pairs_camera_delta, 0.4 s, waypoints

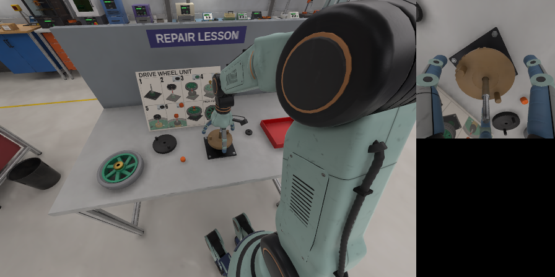R 56 -11 646, 0 67 75, -78 47 -42, 142, tips 0 -82 146, 71 41 147, -71 41 147. Base. Camera 556, 0 -66 -75

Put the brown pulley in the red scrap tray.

position x=+0 y=+8 z=+9 rotation rx=+0.1 ry=+0.2 rz=-0.1 index index_x=-1 index_y=-1 index_z=+0 middle middle_x=+0 middle_y=-1 middle_z=+0 | base forward=+0 left=+0 turn_left=+0.0
